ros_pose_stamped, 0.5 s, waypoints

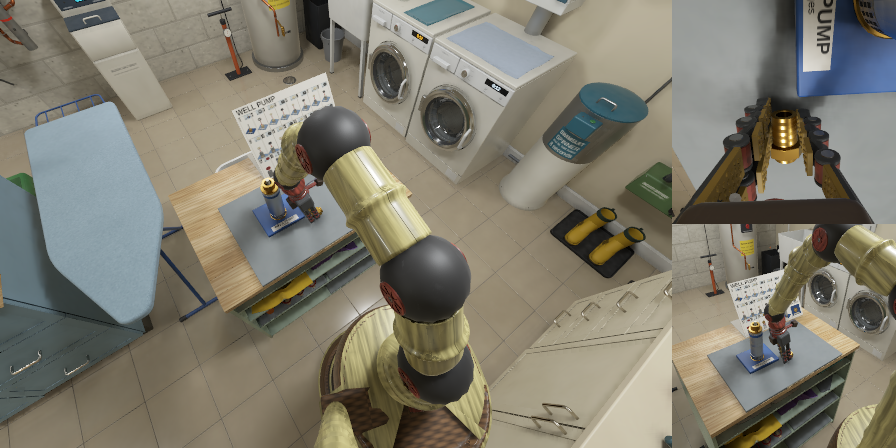R 603 169 838, 9 -20 -98, 92 39 1, 24. Camera 44 182 1732, 48 -10 -87, -19 -98 0
pose: {position: {x: 0.6032, y: 0.1690, z: 0.8380}, orientation: {x: 0.549, y: 0.828, z: -0.057, w: 0.093}}
gripper: {position: 0.0237}

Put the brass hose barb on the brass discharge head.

pose: {position: {x: 0.6034, y: 0.1650, z: 0.9692}, orientation: {x: 0.603, y: 0.776, z: 0.157, w: -0.099}}
gripper: {position: 0.0146}
